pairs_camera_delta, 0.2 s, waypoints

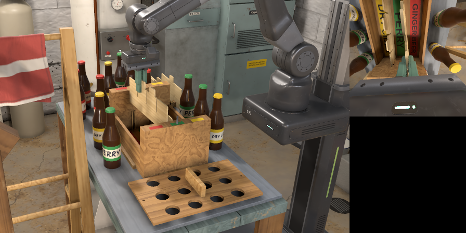R -108 -91 1370, -3 90 44, -87 20 -46, 3. Base. Camera 741, 3 -90 -44

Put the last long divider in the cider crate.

position x=+2 y=+18 z=+11 rotation rx=-0.1 ry=+3.6 rz=+1.7 grip=-3 | base forward=+0 left=+0 turn_left=+0.0
